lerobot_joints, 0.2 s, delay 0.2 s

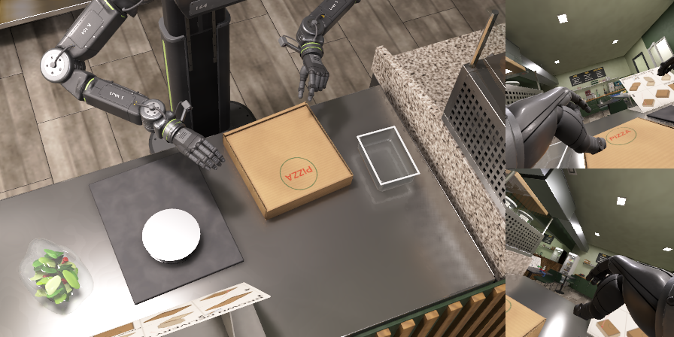R joints 6 58 -27 120 -34 -15 103, 532 -199 186, 66 48 -57, 64 4 77, 44, tips 13 11 105, 18 68 106, 4 68 105, -10 68 103, -23 69 92. L joints 5 57 -45 138 -38 -39 102, 433 107 165, 59 -52 -62, -73 -2 -68, 32, tips 12 -9 104, 13 -70 105, 6 -37 62, -8 -34 55, -18 -33 50. Torso joints 833. Base. Camera 1448 -565 1736, -47 24 -85, 43 90 2
{"right_j1.pos": 6.3, "right_j2.pos": 57.6, "right_j3.pos": -26.7, "right_j4.pos": 119.6, "right_j5.pos": -33.8, "right_j6.pos": -14.9, "right_j7.pos": 103.2, "right_grip.pos": 55, "right_thumb_x.pos": 12.6, "right_thumb_y.pos": 11.2, "right_thumb_z.pos": 105.1, "right_index_x.pos": 17.5, "right_index_y.pos": 67.5, "right_index_z.pos": 105.7, "right_middle_x.pos": 3.5, "right_middle_y.pos": 68.1, "right_middle_z.pos": 105.4, "right_ring_x.pos": -10.2, "right_ring_y.pos": 68.3, "right_ring_z.pos": 102.6, "right_little_x.pos": -22.6, "right_little_y.pos": 69.2, "right_little_z.pos": 92.2, "left_j1.pos": 4.5, "left_j2.pos": 56.6, "left_j3.pos": -44.5, "left_j4.pos": 138.1, "left_j5.pos": -37.9, "left_j6.pos": -38.9, "left_j7.pos": 102.2, "left_grip.pos": 40, "left_thumb_x.pos": 12.1, "left_thumb_y.pos": -8.6, "left_thumb_z.pos": 104.3, "left_index_x.pos": 12.5, "left_index_y.pos": -70.3, "left_index_z.pos": 105.3, "left_middle_x.pos": 5.5, "left_middle_y.pos": -36.8, "left_middle_z.pos": 62.5, "left_ring_x.pos": -7.9, "left_ring_y.pos": -33.8, "left_ring_z.pos": 55.5, "left_little_x.pos": -18.0, "left_little_y.pos": -33.2, "left_little_z.pos": 49.7, "t1.pos": 833.1, "forward.pos": 0.0, "left.pos": 0.0, "turn_left.pos": 0.0}

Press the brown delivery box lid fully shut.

{"done": true}
